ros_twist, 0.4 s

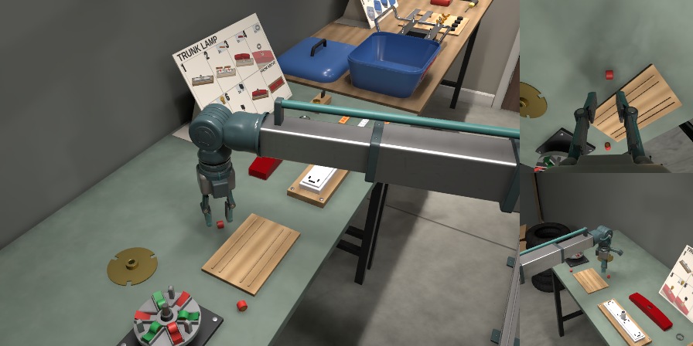R 874 -53 61, 1 -1 -100, -85 -52 0, 32. Base. Camera 607 626 721, 20 -78 -60, -97 -25 0

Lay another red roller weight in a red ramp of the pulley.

twist: {linear: {x: 0.001, y: -0.013, z: -0.012}, angular: {x: 0.02, y: 0.00, z: 0.00}}
gripper: {position: 0.032}
cmd_vel: {linear: {x: 0.000, y: 0.000}, angular: {z: 0.000}}
